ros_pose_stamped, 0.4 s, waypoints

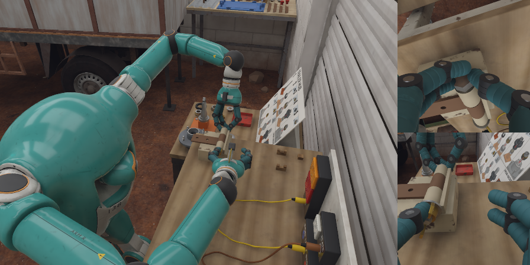R 411 228 84, -15 95 -29, 99 15 0, 62, tips 0 -45 146, 12 34 146, -12 34 147. L 345 377 64, 5 -34 -94, 97 -19 12, 4, tips 0 13 145, 12 -1 142, -12 -15 147. Base. Camera 563 -453 692, -29 74 -61, 93 37 0
right_pose: {position: {x: 0.4109, y: 0.2285, z: 0.0839}, orientation: {x: -0.522, y: -0.608, z: -0.388, w: 0.454}}
right_gripper: {position: 0.0618}
right_thumb: {thumb_x: 0.0000, thumb_y: -0.0447, thumb_z: 0.1457}
right_index: {index_x: 0.0115, index_y: 0.0341, index_z: 0.1464}
right_middle: {middle_x: -0.0115, middle_y: 0.0344, middle_z: 0.1466}
left_pose: {position: {x: 0.3455, y: 0.3771, z: 0.0643}, orientation: {x: 0.766, y: 0.619, z: -0.090, w: 0.150}}
left_gripper: {position: 0.0036}
left_thumb: {thumb_x: 0.0000, thumb_y: 0.0129, thumb_z: 0.1453}
left_index: {index_x: 0.0115, index_y: -0.0007, index_z: 0.1417}
left_middle: {middle_x: -0.0115, middle_y: -0.0150, middle_z: 0.1467}
base: {forward: 0.0000, left: 0.0000, turn_left: 0.000}

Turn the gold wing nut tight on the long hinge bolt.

right_pose: {position: {x: 0.4190, y: 0.2282, z: 0.0795}, orientation: {x: -0.525, y: -0.607, z: -0.395, w: 0.447}}
right_gripper: {position: 0.0437}
right_thumb: {thumb_x: 0.0000, thumb_y: -0.0184, thumb_z: 0.1420}
right_middle: {middle_x: -0.0115, middle_y: 0.0349, middle_z: 0.1463}
left_pose: {position: {x: 0.3455, y: 0.3748, z: 0.0642}, orientation: {x: 0.767, y: 0.616, z: -0.092, w: 0.151}}
left_gripper: {position: 0.0000}
left_thumb: {thumb_x: 0.0000, thumb_y: 0.0004, thumb_z: 0.1400}
left_index: {index_x: 0.0115, index_y: -0.0008, index_z: 0.1417}
left_middle: {middle_x: -0.0115, middle_y: 0.0041, middle_z: 0.1387}
base: {forward: 0.0001, left: 0.0000, turn_left: 0.000}
